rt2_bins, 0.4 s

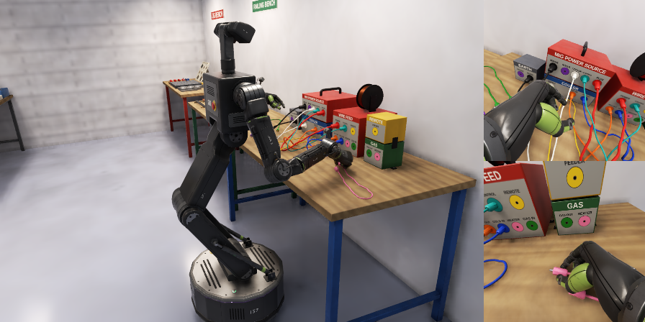R 513 -178 826, 19 64 -74, 96 -29 -1, 3, tips 15 34 124, 16 60 125, 7 44 64, -10 41 57, -22 41 52. L 457 353 1020, 42 -66 -62, -85 -53 0, 18, tips 15 -23 124, 15 -70 125, 6 -43 74, -10 -40 66, -22 -39 60. Base. Camera -480 -1549 1457, 31 89 -34, 94 -35 -5

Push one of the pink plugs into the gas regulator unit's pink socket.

0 163 116 156 125 130 68 255 129 129 128 128 127 128 128 128 128 128 130 127 128 128 128 128 128 128 128 128 128 206 128 128 128 128 128 128 128 128 128 128 128 128 128 128 128 128 128 128
